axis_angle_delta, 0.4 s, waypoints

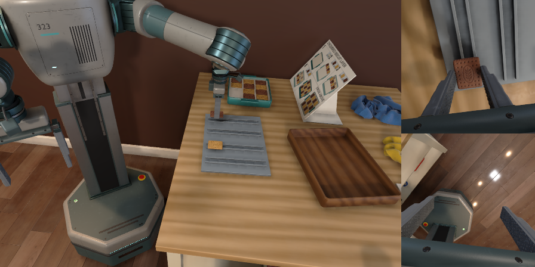R 496 -165 264, 0 0 -100, 0 -100 0, 128. L 224 535 56, 0 0 -100, 84 -54 -1, 47. Base. Camera 1077 -31 774, -67 38 -64, 47 88 3

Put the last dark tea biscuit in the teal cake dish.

right position: 0.0 0.1 0.0; rotation: 0.08 -0.99 -0.07 0.1
left position: -9.2 12.7 3.6; rotation: 0.53 0.76 -0.37 3.1; gripper: 4.3
base: 0.0 0.0 0.0
